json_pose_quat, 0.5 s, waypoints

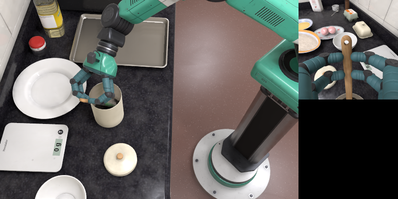R 658 -320 230, 78 37 -50, 43 -90 0, 11, tips 18 -15 129, 18 12 130, -18 12 130, -18 -14 130. Camera 825 120 1002, -35 -37 -86, -75 66 2
{"arm": {"position": [0.658, -0.320, 0.230], "rotation": [0.110, -0.845, -0.190, -0.488], "gripper": 0.011, "thumb": [0.018, -0.015, 0.129], "index": [0.018, 0.012, 0.130], "middle": [-0.018, 0.012, 0.130], "ring": [-0.018, -0.014, 0.130]}}

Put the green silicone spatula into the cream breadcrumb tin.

{"arm": {"position": [0.649, -0.324, 0.192], "rotation": [0.107, -0.849, -0.192, -0.480], "gripper": 0.000, "thumb": [0.018, -0.007, 0.125], "index": [0.018, -0.001, 0.123], "middle": [-0.018, -0.002, 0.122], "ring": [-0.018, 0.002, 0.119]}}
